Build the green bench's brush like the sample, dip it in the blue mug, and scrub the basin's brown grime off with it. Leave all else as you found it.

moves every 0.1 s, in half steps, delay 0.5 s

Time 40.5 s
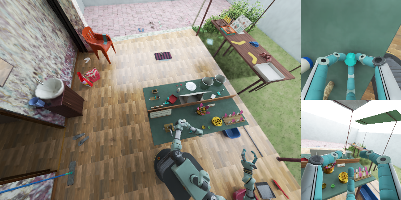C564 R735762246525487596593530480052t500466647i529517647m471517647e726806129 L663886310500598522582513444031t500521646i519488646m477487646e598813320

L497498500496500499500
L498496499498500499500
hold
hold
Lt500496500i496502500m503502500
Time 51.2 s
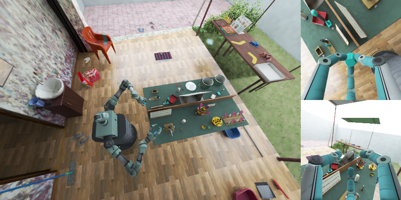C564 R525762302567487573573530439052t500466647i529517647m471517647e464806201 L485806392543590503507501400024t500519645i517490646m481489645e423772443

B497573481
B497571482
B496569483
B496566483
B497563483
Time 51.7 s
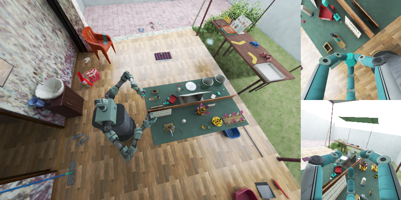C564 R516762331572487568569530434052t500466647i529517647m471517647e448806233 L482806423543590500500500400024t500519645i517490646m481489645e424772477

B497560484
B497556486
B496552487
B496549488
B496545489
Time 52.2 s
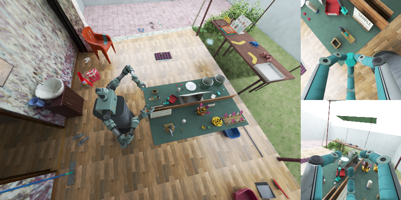C564 R509761356576487564564530430052t500466647i529517647m471517647e436806265 L481806450543590498494500400024t500519645i517490646m481489645e426773510

B497541490
B497536491
B498531492
B499526493
B499521495
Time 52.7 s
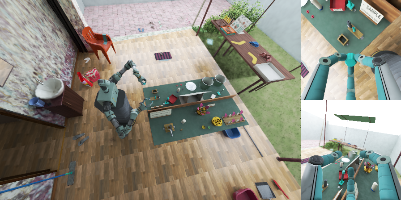C564 R506762378579487560560531426052t500466647i529517647m471517647e426806293 L483807473542590495488500401024t500519645i517490646m481489645e431773538

B499517496
B499512497
hold
B500503499
B499507498
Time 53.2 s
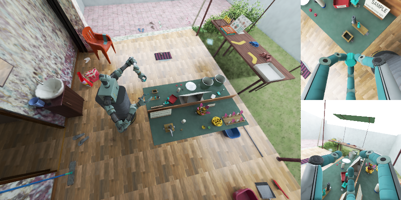C564 R504762389581487558559530425052t500466647i529517647m471517647e422806304 L483806485542590494486500401024t500519645i517490646m481489645e433772549

B498515496
Lt499471482i463522467m538522468 B497524494
B497532492
B496540490
B495546487
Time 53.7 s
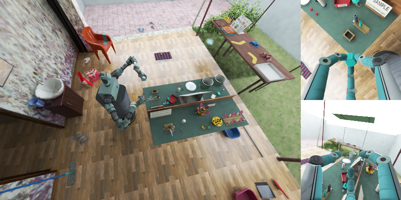C564 R503762392581487557558530425052t500466647i529517647m471517647e420806309 L483806488542590494485500401024t500519645i517490646m481489645e434772554

B494552486
B494557484
B493563483
B493567482
B492570482
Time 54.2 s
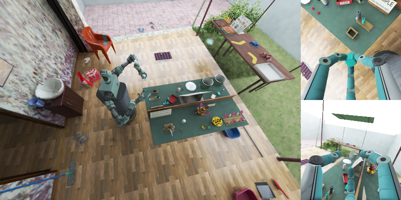C564 R501762405583487555556530423052t500466647i529517647m471517647e416806325 L484806502542590493482500402024t500519645i517490646m481489645e437773570

B492571481
B492573480
B493574481
B494573481
B494570482
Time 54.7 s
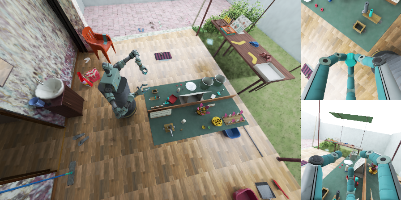C564 R497762428586487549551530420052t500466647i529517647m471517647e407806354 L486806526542590490476501403024t500519645i516490646m481489645e443772597

B493567482
B493563482
B493559483
B494553485
B494548487
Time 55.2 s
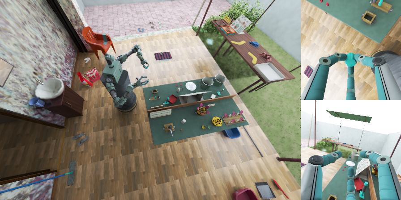C564 R495761454589487544546530416052t500466647i529517647m471517647e401806381 L490806552541590487470500405024t500519645i516490646m481489645e451772621

B495541489
B496534491
B497525494
B498518495
B499509497
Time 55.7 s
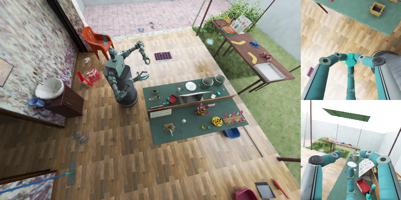C564 R495762476591487539541531414052t500466647i529517647m471517647e396806410 L496806574540590485465500406024t500519645i516490646m481489645e461772647

B501505498
B506507498
B512514495
B519522492
B524530489
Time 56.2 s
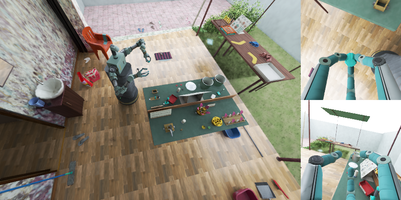C564 R495762487592487536539530413052t500466647i529517647m471517647e395806425 L498806585540590484462500407024t500519645i516490646m481489645e466772660

B530537487
B535543485
B539547483
B542551481
B545554481
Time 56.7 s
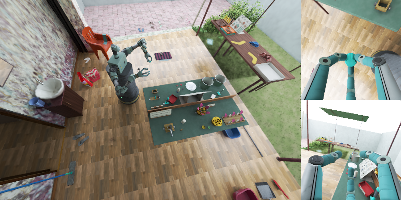C564 R500762488593486535537531412052t500466647i529517647m471517647e399806429 L505806586540590484460501408024t500519645i516490646m481489645e473773663

B547556480
B548557480
B547557479
B547556480
B545554480
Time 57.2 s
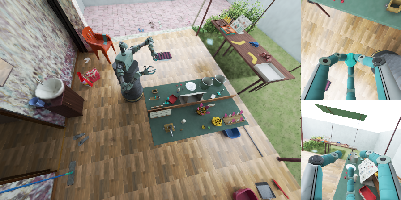C564 R523762499595487529531530410052t500466647i529517647m471517647e419806447 L534806596539590481455500411024t500519645i516490646m481489645e509772675

B542550482
B538546483
B534541485
Lt499471482 B530536487
Lt499471482 B524530490
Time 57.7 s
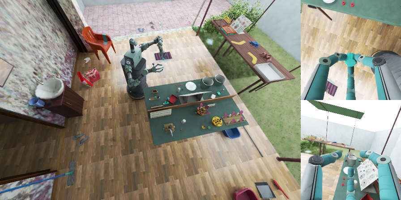C564 R550762508597487522525530408052t500466647i529517647m471517647e441806463 L568806604537590478448500414024t500519645i516490646m481489645e548772684

Lt499471482m538522467 B518523492
Lt499471482 B512515494
Lt499471483 B506507497
B503502500
B503502500
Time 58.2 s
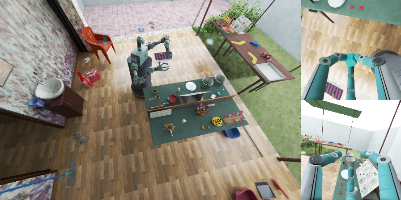C564 R568762513598487517520530407052t500466647i529517647m471517647e456806472 L591807608535590476444500417024t500519645i516490646m481489645e572772688

B506504500
B510508500
B514510500
B517513500
B520515500
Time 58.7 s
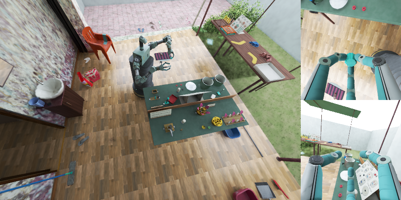C564 R572762514598487516519530407052t500466647i529517647m471517647e461806476 L596806609536590476443500418024t500519646i517490646m481489645e582772690

B523517500
B526519499
B529521499
B532523499
B535525500
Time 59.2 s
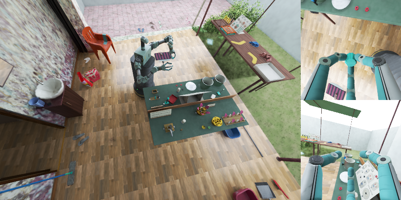C564 R581762514598487516519531407052t500466647i529517647m471517647e469806477 L605807610535590476443500418024t500519646i517490646m481489645e588773691

B537528500
B540530500
B542531499
B545533499
B547535499
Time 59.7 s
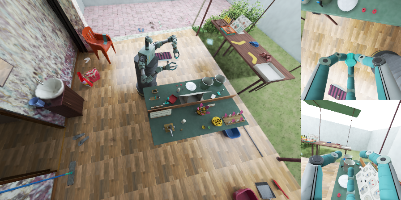C564 R597762516598487516519530407052t500466647i529517647m471517647e485806479 L622806611536590476443501418024t500519646i517490646m481489645e605772692

Lt499471482m538521468 B549536500
Lt499471482 B551537500
Lt499471482 B553539500
Lt499471482i463522467 B554540499
Lt499471482m537522468 B556541499
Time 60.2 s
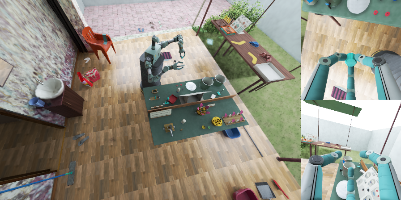C564 R626762520598487515519530407052t500466647i529517647m471517647e516806483 L651806615535590476443501418024t500519646i517490646m481489645e637772696

Lt499471482 B557542499
Lt499471482 B558543499
Lt499471482 B559544499
Lt499471482 B561544499
Lt499471482 B561545500
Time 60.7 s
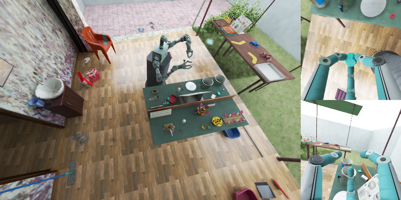C564 R656762523598487515519530407052t500466647i529517647m471517647e542806486 L681806618535590476443500418024t500519646i517491646m481489645e663772700

Lt499471482 B561545500
Lt499471482 B562546499
Lt499471482 B562546499
Lt499471482 B562546499
Lt499471482 B562545499
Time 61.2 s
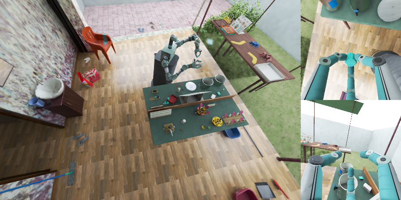C564 R697762528598487515518530407052t500466647i529517647m471517647e586806491 L722806623535590476443500418024t500519646i517491646m481489645e707772705

Lt499471482 B562545499
Lt499471482 B561545500
Lt499471482 B560544500
Lt499471482 B559543499
Lt499471482 B558543499
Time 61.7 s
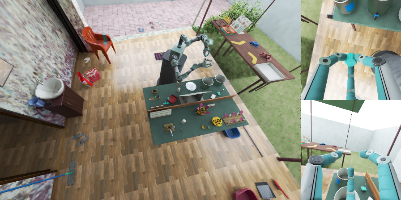C564 R735762533598487515518530406052t500466647i529517647m471517647e624806496 L760806628535590476442500418024t500519646i517491646m481489645e746772709

Lt499471482 B557542499
Lt499471482 B555541499
Lt499471482 B554540499
Lt499471482 B552539500
Lt499471482 B551537500
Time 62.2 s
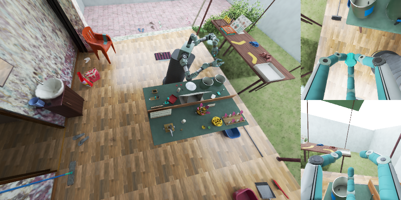C564 R773762537598487514518530406052t500466647i529517647m471517647e661806501 L798806632535590476442500418024t500519646i517491646m481489645e784772713

Lt499471482 B549536500
Lt499471482 B547534499
Lt499471482 B544532499
Lt499471482 B541530499
Lt499471482 B539529499
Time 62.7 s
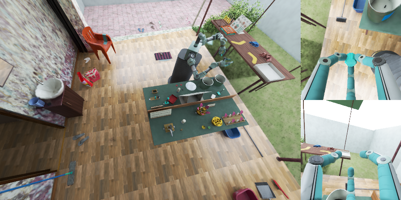C564 R802762540598486514518531406052t500466647i529517647m471517647e688806504 L827806634535590476442501419024t500519646i517491646m481489645e812772716

Lt499471482 B536527499
Lt499471482 B534525500
Lt499471482 B531524501
Lt499471482 B529521500
Lt499471482 B526518498
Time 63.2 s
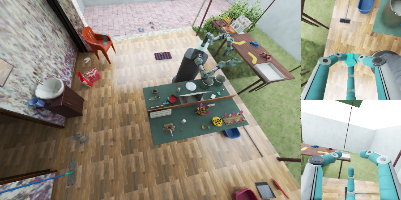C564 R830762543598487514517530406052t500466647i529517647m471517647e717806507 L856806638535590475442500419024t500519646i517491646m481489645e840772719

Lt499471482 B523516500
Lt499471482 B518515500
Lt499471482 B515512500
Lt499471482 B512509500
Lt499471482 B510506500
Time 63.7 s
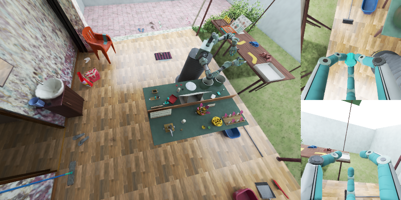C564 R851763544598487514517531406052t500466647i529517647m471517647e737806510 L877807639535591476442501419024t500519646i517491646m481489645e861772721

Lt499471482 B506504500
Lt499471482 B503502500
Lt499471482
Lt499471482
Lt499471482
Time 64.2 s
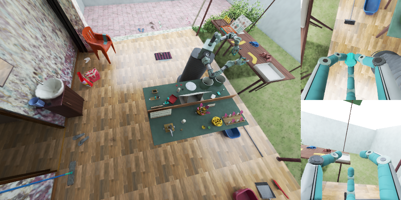C564 R861762547598487514517530406052t500466647i529517647m471517647e749806511 L887806642535590475442500419024t500519646i517491646m481489645e873772723

Lt499471482
Lt499471482
Lt499471482
Lt499471482
Lt499471482
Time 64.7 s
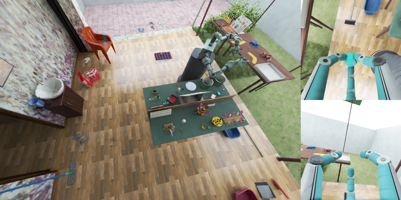C564 R862762547598487514517530406052t500466647i529517647m471517647e751806511 L888806641535590475442500419024t500519646i517491646m481489645e875772723

Lt499471482
Lt499471482
Lt499471482
R497498500t500501500i499500500m501500500 Lt499470482
R488508489503504510500 Lt499470482
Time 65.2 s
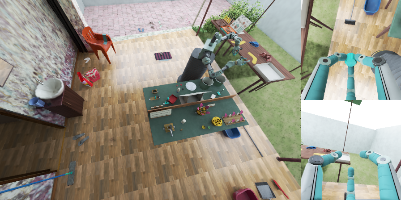C564 R862762546598487514517530406052t500466647i529517647m471517647e751806511 L888806641535590475442500419024t500519646i517491646m481489645e875772723

R478522472507510522500 Lt499471482
R465540453512516535500 Lt499471482
R457552440515520545500 Lt499471482
R452558432518522552500 Lt499470482
R453560428518522554500 Lt499470482
R453562428520522555500 Lt499471482
R453562428518522554500 Lt499471482
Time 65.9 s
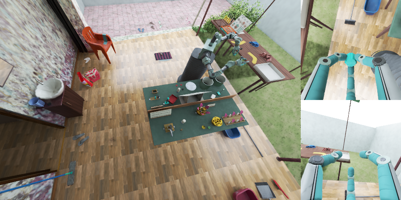C564 R861764544599492511514533407050t500467647i529517647m471517647e749804510 L888806641535590475442500419024t500519646i517491646m481489645e875772723

R455562429518522554500 Lt499471482
R455562429518524554500 Lt499470482
R456562427518524554500 Lt499470482
R456562427518524554500 Lt499471482
R456562427518522554500 Lt499471482
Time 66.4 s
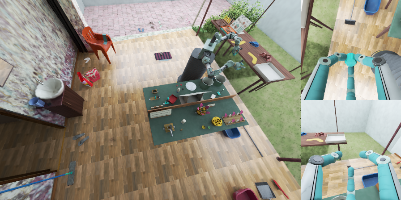C564 R851778529596528497484545412050t500467647i529517647m472517647e737795509 L888806641535590475442500419024t500519646i517491646m481489645e875772723

R456562427518522554500 Lt499470482
R456562427518524554500 Lt499470482
R456562427518524554500 Lt499470482
R459562427518524554500 Lt499471482i464523467
R457564426516522553500 Lt499471482
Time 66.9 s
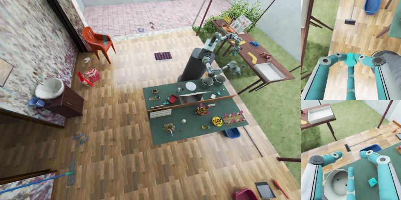C564 R841794512575565488451543424050t500467647i529517647m472517647e736788509 L888806641535590475442500419024t500519646i517491646m481489645e875772723

R459564427516522553500 Lt499470482
R459562430516522550500 Lt499470482
R465550441513520544500 Lt499470482i463522467
R472538456509514533500 Lt499470482
R483520476505508521500 Lt499470482
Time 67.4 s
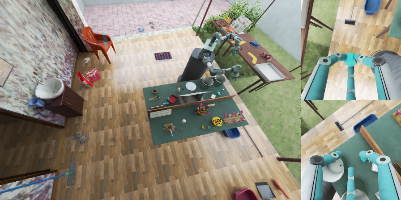C564 R830809495540591491424527441050t500467647i529517647m472517647e742783510 L888806641535590475442501419024t500519646i517491646m481489645e875772723

R490508490 Lt499470482
Lt499470482
Lt499470482
Lt499470482
R499498502t500503500i498498500m502498500 Lt499470482
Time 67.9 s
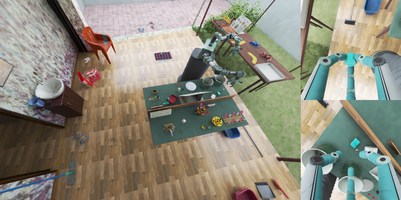C564 R821823481504600499411503455050t500467647i529517647m472517647e757778512 L888806641535590475442501419024t500519646i517491646m481489645e875772723

R494516501t500505500i496497500m504497500 Lt499470482
R487538498t500505500i495497500m504497500 Lt499470482
R479566495t500505500i495498500m504498500 Lt499470482
R476582493500500497500t500505500i495498500m504498500 Lt499470482
R479588495t500502500i498499500m502499500 Lt499470482m537522469
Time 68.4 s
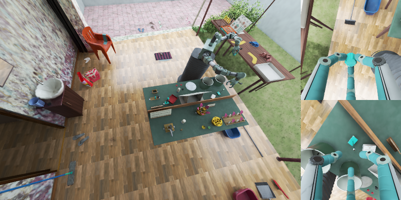C564 R820824479500600500410500457050t500467647i529517647m472517647e759777513 L888806641535590475442500419024t500519646i517491646m481489645e875772723

R484584498t500506498i492495497m508496497 Lt499470482
R490578500t500502500i498499500m501499500 Lt499470482
R496574502t500504499i495497498m505497498 Lt499470482
R499572502t500499501i502501501m499501501 Lt499470482
R499570502 Lt499470482
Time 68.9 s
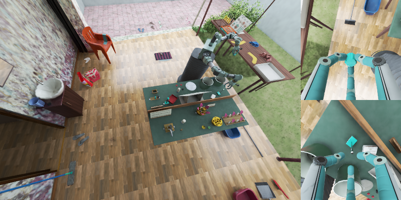C564 R817836478500600500410500457035t500475647i522513647m477513647e755783511 L888806641535590475442500419024t500519646i517491646m481489645e875772723

R499562502m498501501 Lt499470482
R498552503m499500501 Lt499470482
R499532504 Lt499470482
Lt499470482
Lt499470482
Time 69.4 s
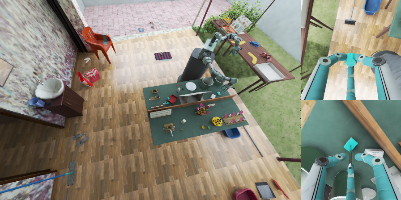C564 R816856477501600500410501457028t500478646i519511646m481511646e752795510 L888806641535590475442500419024t500519646i517491646m481489645e875772723

Lt499470482
Lt499470482
Rt500502500i499499500m503499500 Lt499470482
Rt500505500i496498500m505497500 Lt499470482
Rt500505500 Lt499470482
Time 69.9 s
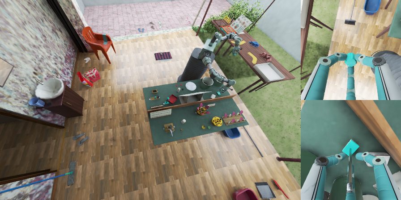C564 R816863477501600500410501457030t500477647i520512646m480512647e752799510 L888806641535590475442501419024t500519646i517491646m481489645e875772723

Rt500505500i496498500m505497500 Lt499470482
Rt500505500i496498500m505497500 Lt499470482
Rt500505500i496498500m505497500 Lt499470482
Rt500505500i496497500m505497500 Lt499470482
Rt500505500i496497500m505497500 Lt499470482
Rt500505500i496497500m505497499 Lt499470482
Rt500500499i496498500m501499499 Lt499470482
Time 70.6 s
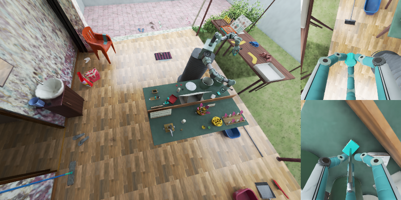C564 R816863477501600500410501457018t500483647i516509646m485508647e752799510 L888806641535590475442501419024t500519646i517491646m481489645e875772723

Rt500499499i496498500 Lt499470482
Rt500503499i498499499m504497498 Lt499470482
Rt500510496i493496495m511494494 Lt499470482
Rt500513494i489494492m515492491 Lt499470482
Lt499470482
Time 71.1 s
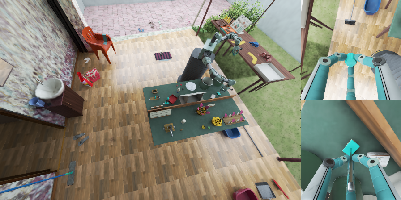C564 R816863478501600500410501457006t500490647i510506647m491506647e752799510 L888806641535590475442500419024t500519646i517491646m481489645e875772723

R499474504t500510495i489493493m513491492 Lt499470482
R500444507 Lt499470482
R499408512 Lt499470482
R500386514t500511495i488493493m514490491 Lt499470482
R500374517t500512494i487492492m516489490 Lt499470482
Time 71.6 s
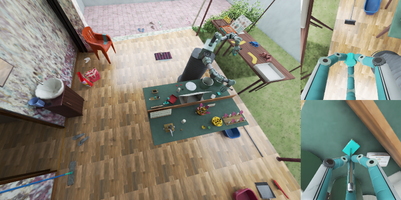C564 R816863477501600500410501457003t500491646i508505646m492506647e752799510 L888806641535590475442501419024t500519646i517491646m481489645e875772723

R502370518t500514492i485491490m517489488 Lt499470482
R504370522i484491490m518488488 Lt499470482
R505372528498496499500 Lt499470482
R508376545495490497500 Lt499470482
R511384564492484494500 Lt499470482
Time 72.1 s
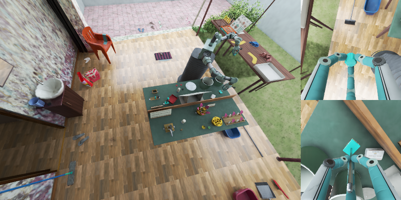C564 R816848479501600500410501457003t500491647i508505646m492505647e751793510 L888806641535590475442501419024t500519646i517491646m481489645e875772723

R515400589488476489500 Lt499470482
R520418607486468485500e486478502 Lt499470482
R524444625483462483500 Lt499470482
R527464632481458482500 Lt499470482
R530480638481454479500 Lt499470482
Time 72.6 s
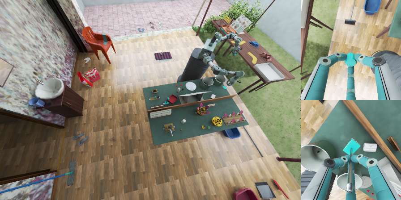C564 R817820485502600498411501453002t500491646i508505646m492505647e752778511 L888806641535590475442501419024t500519646i517491646m481489645e875772723

R529488640481452479500 Lt499470482
R527492639481454479500 Lt499470482
R525494631482456480500 Lt499470482
R520494610485464482500 Lt499470482
R516494582489472488500 Lt499470482
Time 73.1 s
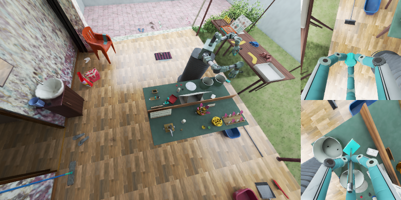C564 R823806510516598487427503432002t500491646i508505646m492505647e748772512 L888806641535590475442500419024t500519646i517491646m481489645e875772723

R508496547493484493500 Lt499470482i463521468
R504496522498492496500 Lt499470482
Ri484491489m517487487 Lt499470482
Lt499470482
Lt499470482
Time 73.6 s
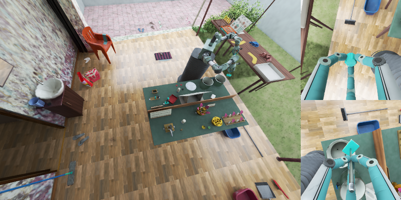C564 R830805537535592482454500411002t500491646i508505646m492505647e752773512 L888806641535590475442500419024t500519646i517491646m481489645e875772723

Lt499470482
Lt499470482
Lt499470482 B499499499
Lt499470482 B493494495
Lt499470482i464522467 B485486489
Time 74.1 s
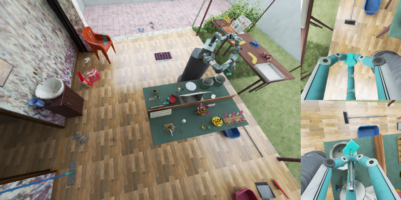C564 R831805542538591482458500409002t500491646i508505646m492505647e755773513 L888806641535590475442500419024t500519646i517490646m481489645e875772723

Lt499470482 B475478482
Lt499470482 B466470475
Lt499470482 B458464470
Lt499470482 B453459466
Lt499470482 B448456463
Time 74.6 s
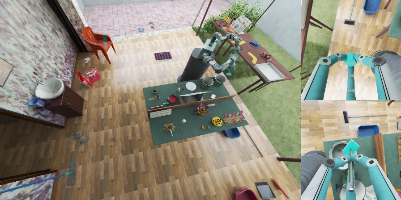C564 R830805541538591482458500409002t500491646i508504646m492505647e753773513 L888807640534591475441500419024t500519646i517490646m481489645e874772722

Lt499470482i464522468 B447454462
Lt499470482 B448455463
Lt499470482 B450457464
Lt499470482 B454461467
Lt499470482 B460466470
